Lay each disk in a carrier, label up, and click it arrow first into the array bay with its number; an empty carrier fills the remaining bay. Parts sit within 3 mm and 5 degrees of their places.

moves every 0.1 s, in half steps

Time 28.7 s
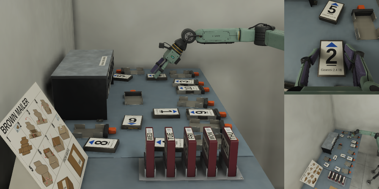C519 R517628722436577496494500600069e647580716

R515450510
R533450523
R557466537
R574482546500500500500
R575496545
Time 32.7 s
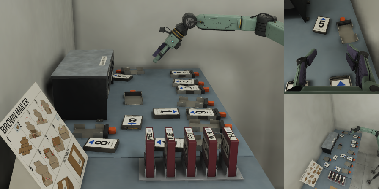C519 R515612728436577507511501599081e644569715

R381496479503516501500
R378500478501516502500
R381508479501516502500
R388518480503516501500
R403526481503514501500
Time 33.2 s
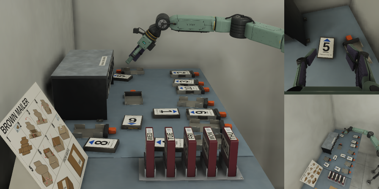C519 R483613723438577516525501597081e611569699

R427532488501510502500
R458538494501506502500
R478542498503504501500
R495528503
R498512501
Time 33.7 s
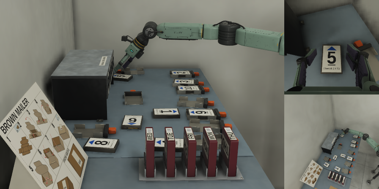C519 R473621720439577519530500595081e598575688

hold
R500500500
R500504500
R500522500
R500542500
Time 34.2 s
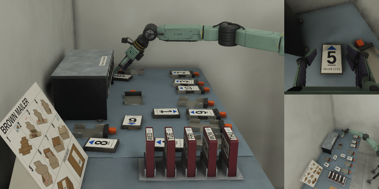C519 R473624720439577520530500595081e598576688

R500544500
R500536500
R500518500
hold
hold
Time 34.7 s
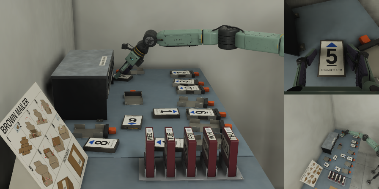C519 R473631721439577520530500595081e598579688

R500500500500502500479
hold
hold
hold
hold
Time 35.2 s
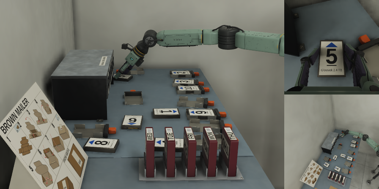C519 R473631721439577520531500595070e598579688

hold
hold
hold
R500496500
R500478500
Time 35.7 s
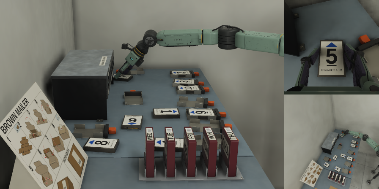C519 R473630721439577520531500595069e598579688

R503458496
R515444478500498500500
R529444454
R549456427500496500500
R563472408
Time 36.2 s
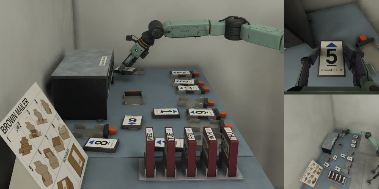C519 R480618709438576520529499596069e607570696

R573482396497496499500
R572488394497494499500
R572494394
R573498393499496498500
R575498392499496498500
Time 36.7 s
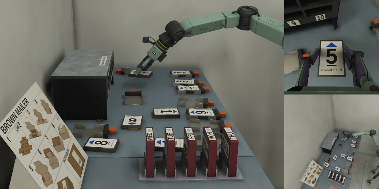C519 R500615681437576517526500597069e621559704

R574500398499496498500
R573502393499494498500
R574504395
R575506397499496498500
R576508398499496498500
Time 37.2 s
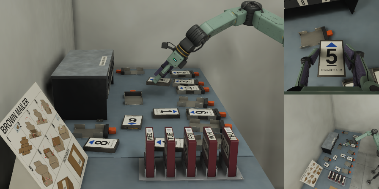C519 R520617653437576515522500597069e624554704

R578510402499496498500
R578512406500496500500
R573516421e483490489
R562518438499498498500
R553520459499498498500
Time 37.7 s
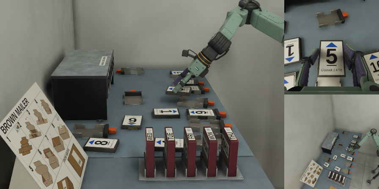C519 R539620632437576513520500598069e620551701

R543518479
R523510492
R507504496
hold
R500498500
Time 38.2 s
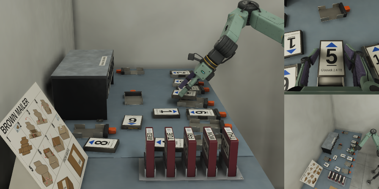C519 R543623630437577513520500598069e620553701

R504498500
R521506493501500506500
R536514487503502510500
R534516488502502508500
R521516493
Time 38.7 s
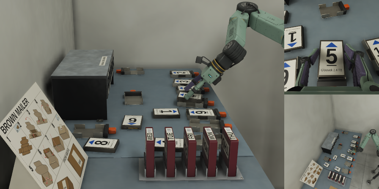C519 R549625628433573514520500598069e619554702

R511516496
R508514498501500497500
R504516500499500494500e496500497
R500516500497500490500
R498510501
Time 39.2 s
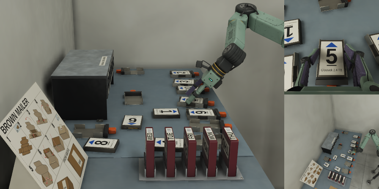C519 R550630628437576513520500598069e618556701

hold
R500500500
hold
R500500500500500500512
hold
hold
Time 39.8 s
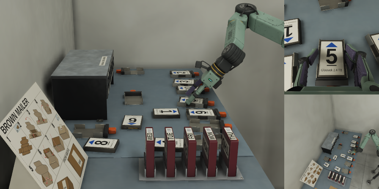C519 R550630628437576513520500598079e618556701

hold
R500498500
R500480500
R499460498500498500500
R490446490500488500500
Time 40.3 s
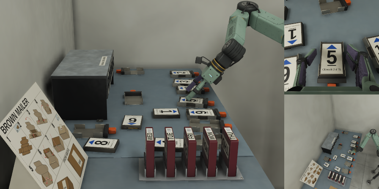C519 R550624628437576512519500598081e619554702

R479446479500476500500
R467454466500462500500
R460466456500450500500
R450472443500438500500e506498503
R445476437500428500500e495498496
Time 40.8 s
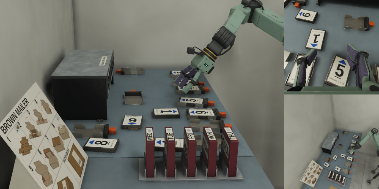C519 R540614616438577484475499597081e623550702

R443482433498424501500e481498486
R444486435498426501500e466514484
R445490437498428501500e447552483
R442496436498428501500e428594478
R442504436500426500500e413606459
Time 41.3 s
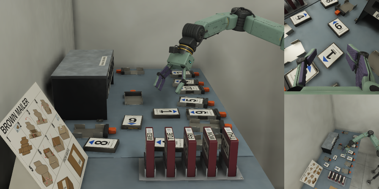C519 R524611599462577448420500559081e611560698

R447510438500430500500e412590439
R455514443498434501500
R459522452499442503500
R464530460499452503500
R477536474501470502500
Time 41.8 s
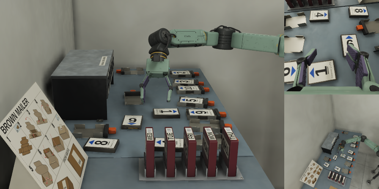C519 R513617585494576436400501510081e591578679

R489538488501486502500
R496526497
R498512501
hold
hold
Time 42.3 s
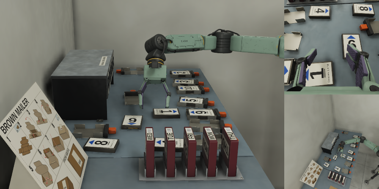C519 R512621585496577436400500506081e589582676

hold
B505505500
B515514500
B526524501
B532529501
B531529501
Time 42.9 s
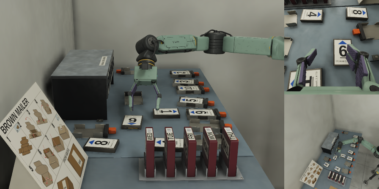C519 R501621578496577436400500506081e577582669

B524522500
R503496501 B514513500
hold
hold
hold
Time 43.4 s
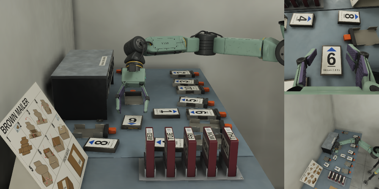C519 R493621573496577436400500506081e569582664

hold
hold
hold
hold
R499524503
R497544504
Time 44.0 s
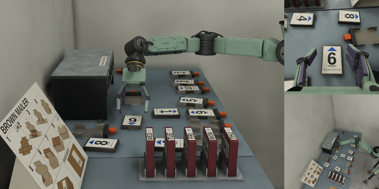C519 R493623573496577436400500506081e569583665

R497546504500502500500
R498534501
R500518500
hold
hold
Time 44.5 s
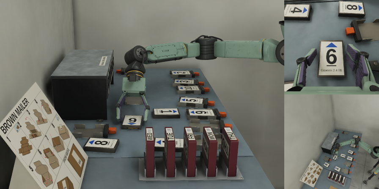C519 R493631574496577436400500507081e570587665

hold
R500498500500500500479
hold
R500500500
hold
hold
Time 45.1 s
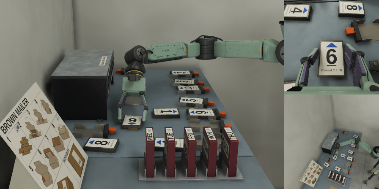C519 R493630574496577436400500507070e570586665

hold
hold
hold
R500490500
R500468500
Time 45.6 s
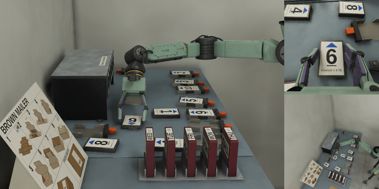C519 R493630574496577436400500507069e570586665

R498450496500508500500
R492442490500520500500
R481452483500536500500
R466466475500548500500
R449478469500560500500
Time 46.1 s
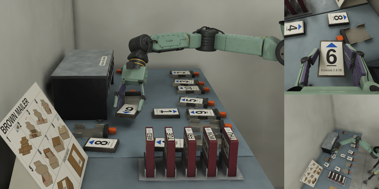C519 R488618570480577439405500531069e570576666

R430486463500572500500
R412492460500582500500
R395496458501588502500
R387500460499586503500
R388502463499576503500
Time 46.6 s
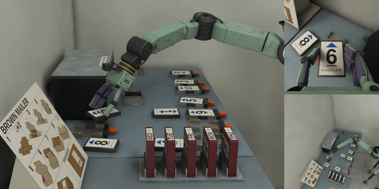C519 R461617559443577472457501590069e559559635

R397508470501566502500
R413512475502558504500
R446516482502544504500
R490522490501526502500
R510520497501512502500
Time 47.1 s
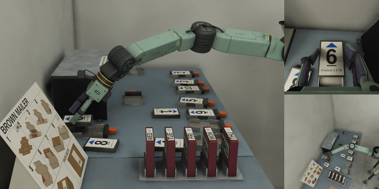C519 R446621554436577496494500600069e556565612

R508510502500504500500
hold
hold
R502500499
R513504499502502504500
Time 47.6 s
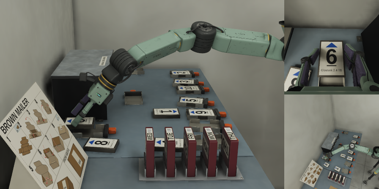C519 R447622554436577497496500600069e556565612

R533512502501504511500
R539516504
R530516504500502504500
R517516502500500500500
R511514499
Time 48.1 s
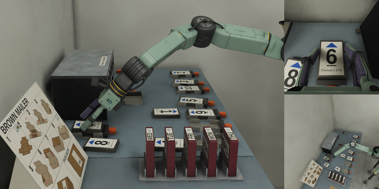C519 R455627554431573499498499600069e557561619

R504514500500500496500
R500516500501500490500
R497514499
R499506498500500496500
hold
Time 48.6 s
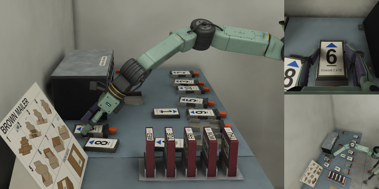C519 R455630554435576499497499600069e557563618

hold
R500502500500500500512
hold
hold
hold
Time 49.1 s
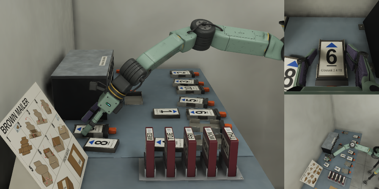C519 R455630554436576499498500600081e557564618

R500496500
R500480500
R501460497
R512448480500504500500
R524446457500508500500
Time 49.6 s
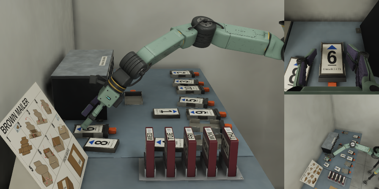C519 R456623553436576499499500600081e557560617

R539456426500512500500
R549470407500516500500
R550490409500516500500
R543508424500514500500
R525526454500510500500
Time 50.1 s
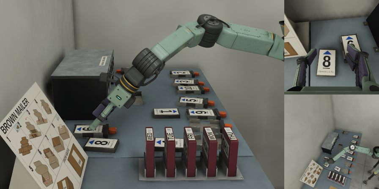C519 R467617532436576507511500599081e559558600

R512534475
R502524492
hold
hold
hold
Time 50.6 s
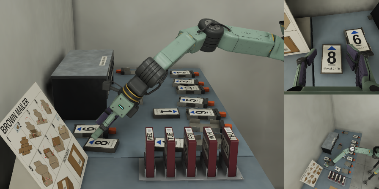C519 R469622528436576508513500599081e559560596

R500522500
R498542501
R498546501
R500532500
R502518499
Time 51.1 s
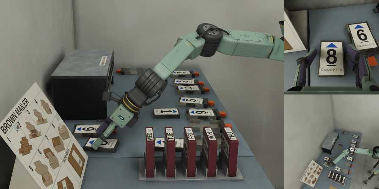C519 R469630529436576508513500599081e559564596

hold
hold
hold
R500500500500502500479
hold
hold
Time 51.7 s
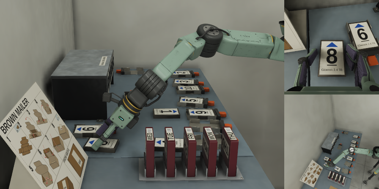C519 R469631528436576509514500599074e559565595

R498500501
hold
hold
hold
hold
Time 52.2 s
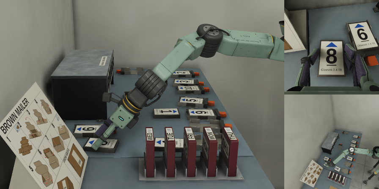C519 R469631528436576509514500599069e559565595

R500490500
R500472500
R509452500500498500500
R528442501500496500500
R556446501500494500500
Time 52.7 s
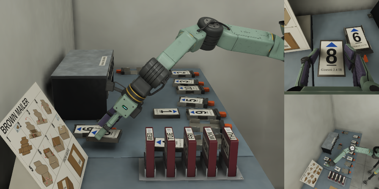C519 R473621529436576508512500599069e559559598

R584460504502490499500
R608474505501488497500e507448562
R617484506501488497500e501478568
R619492505500488500500e498496563
R617498504500488500500e494516556
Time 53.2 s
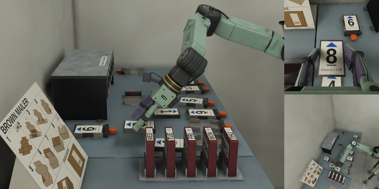C519 R502615530435576500501500600069e560549615

R619502505501488497500e496514543
R619506505501488497500
R617508504500490500500
R613514506500490500500
R604518507502492499500e492524507
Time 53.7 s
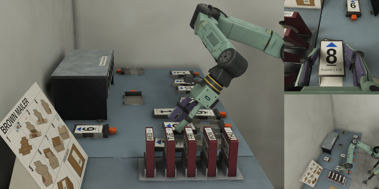C519 R533617532435576493490500600069e560549623

R590520505501494497500e488536500
R565520503501496497500
R549520503
R533516502
R514508501500500500500
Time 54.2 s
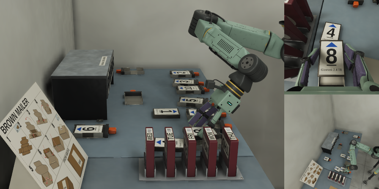C519 R547622533436577492488500599069e559554621

hold
hold
R523506504498498505500
R541514505497498511500
R536516503
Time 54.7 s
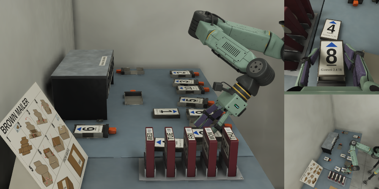C519 R552624533433573490486501599069e558555620

R522516502501500502500
R513516502
R508516502501500497500
R503516501501500493500
R499516498501500490500
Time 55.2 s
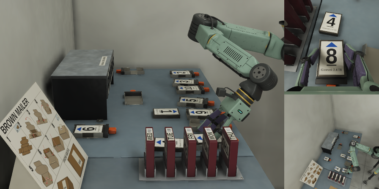C519 R554629534435575491487500599069e558557618

R499510498
hold
hold
R500500500500500500512
hold
hold
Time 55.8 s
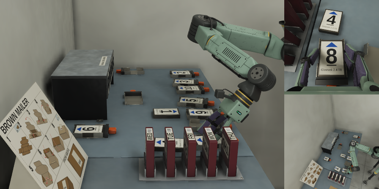C519 R554630533436576491487500599076e557559618

hold
hold
hold
R500498500
R500482500
R497466499
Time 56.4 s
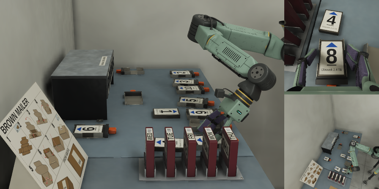C519 R554628533436576491487500599081e558558618

R486454499500502500500
R469450497500506500500
R442454493500510500500
R416462489500516500500
R404476487500520500500
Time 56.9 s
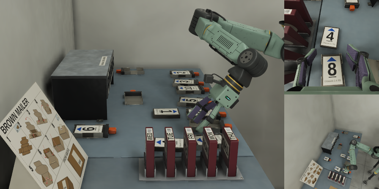C519 R542617532436577496494500600081e559553620

R404490487500518500500
R415504487500516500500
R436516492500512500500
R462528493
R482534496499504503500
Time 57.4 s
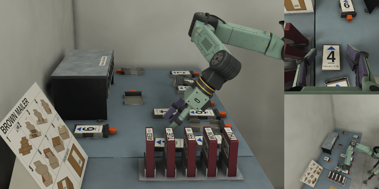C519 R523618529437577505507499600081e558557615

R495522498499502503500
hold
hold
hold
hold
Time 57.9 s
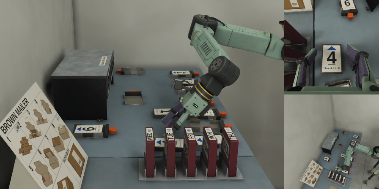C519 R522621529436577505508500600081e558558615

R500524500
R498544501
R498546501
R500534500
R500518500
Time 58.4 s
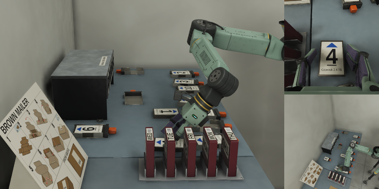C519 R522630529436577505508500600081e557563614

hold
hold
hold
R500498500500500500479
hold
R500500500
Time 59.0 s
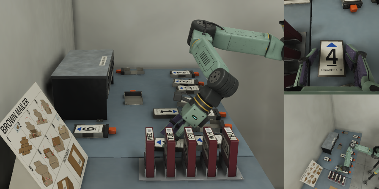C519 R522630529436577505508500600070e557563614

hold
hold
hold
hold
hold
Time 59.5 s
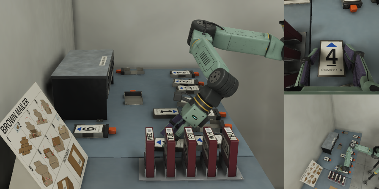C519 R522630529436576505508500600069e557563614

R500492500
R500474500
R502454508
R509444520
R518448545500502500500e511460544
